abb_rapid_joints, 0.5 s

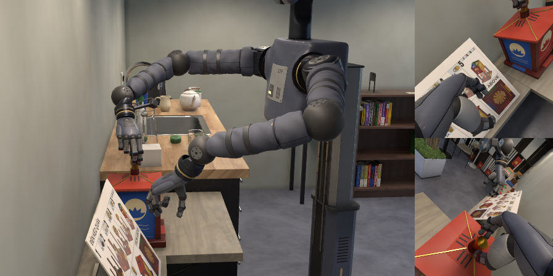R joints 88 29 -106 74 -47 51 111, 571 -61 266, 0 7 -100, -7 100 7, 30, tips 14 25 124, 24 69 125, 7 69 125, -9 40 60, -21 40 54. L joints 67 65 -91 103 74 -34 14, 520 250 204, -7 -12 -99, -87 50 0, 44, tips 15 -17 124, 23 -76 126, 6 -77 126, -10 -40 66, -22 -39 59. Torso joints 878. Base. Camera 771 1583 735, -25 -94 -23, -97 26 1
T_ROB_R: MoveAbsJ [88.2,29.2,-106.4,73.6,-46.6,51.2,110.6], vmax, fine, tool0;
T_ROB_R: g_MoveTo 29.7;
T_ROB_R: Set_thumb [13.9,24.6,124.1];
T_ROB_R: Set_index [24.4,69.4,125.2];
T_ROB_R: Set_middle [6.6,69.1,124.8];
T_ROB_R: Set_ring [-9.4,39.8,60.1];
T_ROB_R: Set_little [-21.3,39.9,54.3];
T_ROB_L: MoveAbsJ [67.4,64.8,-90.8,103.2,74.4,-33.9,14.2], vmax, fine, tool0;
T_ROB_L: g_MoveTo 43.8;
T_ROB_L: Set_thumb [15.2,-17.3,124.5];
T_ROB_L: Set_index [23.4,-75.7,125.7];
T_ROB_L: Set_middle [6.3,-76.6,125.7];
T_ROB_L: Set_ring [-10.0,-40.3,65.7];
T_ROB_L: Set_little [-21.7,-38.8,59.5];
Set_torso [877.5];
Set_base [0.0,0.0,0.0];

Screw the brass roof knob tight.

T_ROB_R: MoveAbsJ [84.3,13.3,-101.4,45.1,-44.5,86.6,74.0], vmax, fine, tool0;
T_ROB_R: g_MoveTo 8.4;
T_ROB_R: Set_thumb [15.2,36.6,121.9];
T_ROB_R: Set_index [23.4,61.7,124.3];
T_ROB_R: Set_middle [6.3,64.2,124.8];
T_ROB_R: Set_ring [-9.9,40.1,64.7];
T_ROB_R: Set_little [-21.0,39.1,58.3];
T_ROB_L: MoveAbsJ [67.4,64.8,-90.8,103.3,74.1,-33.9,14.4], vmax, fine, tool0;
T_ROB_L: g_MoveTo 43.6;
T_ROB_L: Set_thumb [15.3,-16.9,124.5];
T_ROB_L: Set_index [23.4,-75.7,125.8];
T_ROB_L: Set_middle [6.3,-76.4,125.7];
T_ROB_L: Set_ring [-10.1,-41.0,64.8];
T_ROB_L: Set_little [-21.4,-38.8,59.5];
